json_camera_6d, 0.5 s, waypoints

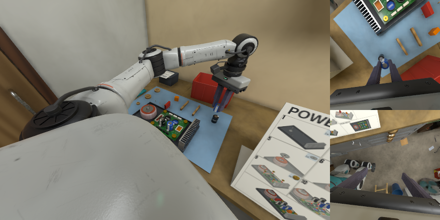R 396 382 -92, 0 74 67, 54 57 -63, 128. L 254 -16 530, 1 74 68, -45 -60 66, 27. Base. Head 58 42. Camera 439, 0 -74 -67
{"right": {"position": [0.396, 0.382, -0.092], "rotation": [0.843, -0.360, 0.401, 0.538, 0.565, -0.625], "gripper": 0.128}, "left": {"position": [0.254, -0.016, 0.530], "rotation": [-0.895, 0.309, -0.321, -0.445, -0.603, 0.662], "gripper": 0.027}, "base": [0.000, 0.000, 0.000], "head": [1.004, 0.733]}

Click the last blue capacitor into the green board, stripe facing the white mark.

{"right": {"position": [0.397, 0.382, -0.092], "rotation": [0.843, -0.360, 0.400, 0.538, 0.564, -0.626], "gripper": 0.128}, "left": {"position": [0.090, 0.007, 0.503], "rotation": [-0.855, 0.352, -0.381, -0.519, -0.572, 0.636], "gripper": 0.000}, "base": [0.000, 0.000, 0.000], "head": [1.002, 0.733]}
